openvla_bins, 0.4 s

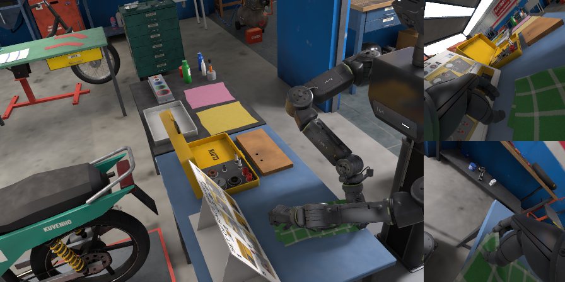R 501 273 1205, 10 74 67, 16 65 -74, 28, tips 13 19 104, 20 60 105, 5 60 105, -8 34 54, -18 33 48. L 229 280 1183, -7 70 71, 73 53 -44, 27, tips 12 -19 105, 20 -59 106, 6 -59 106, -8 -34 55, -18 -33 50. Base. Camera 993, -12 -81 -57

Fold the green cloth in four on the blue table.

139 116 109 110 140 135 128 128 124 128 128 132 128 128 132 128 128 127 129 128 128 128 128 128 128 128 128 128 86 128 128 128 128 128 128 128 128 128 128 128 128 128 128 128 128 128 128
